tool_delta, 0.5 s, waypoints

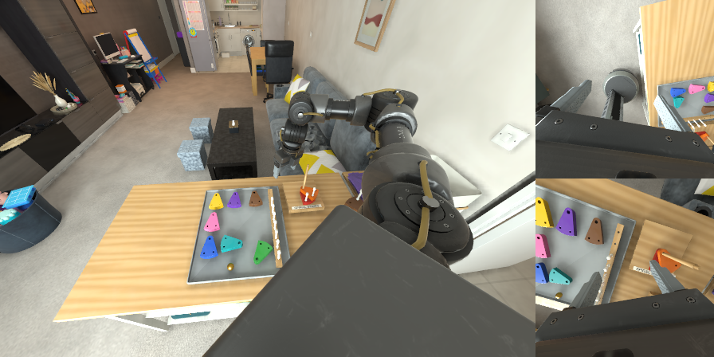R 73 513 561, -9 99 14, 81 0 59, 84. L -494 327 -10, 0 100 0, 32 0 95, 110. Base. Head -45 45. Camera 756, 0 71 71, 100 0 0

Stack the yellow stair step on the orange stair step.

R573365597499501508500 L499500500 B500500500
